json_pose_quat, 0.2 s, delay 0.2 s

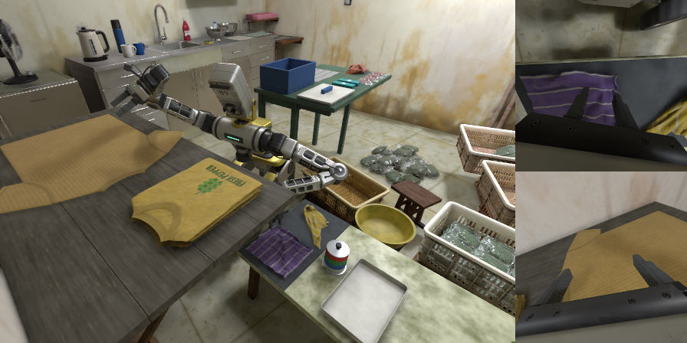R 515 -226 640, 81 -35 -46, -39 -92 1, 110. L 218 314 62, 1 0 -100, -89 46 0, 43. Base. Camera 1018 773 1003, -68 -47 -56, -56 83 -2
{"right": {"position": [0.515, -0.226, 0.640], "rotation": [0.108, 0.838, -0.168, 0.507], "gripper": 0.110}, "left": {"position": [0.218, 0.314, 0.062], "rotation": [0.003, -0.522, 0.853, -0.001], "gripper": 0.043}, "base": [0.000, 0.000, 0.000]}

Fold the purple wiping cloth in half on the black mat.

{"left": {"position": [0.270, 0.296, 0.065], "rotation": [-0.001, -0.311, 0.951, 0.001], "gripper": 0.048}}
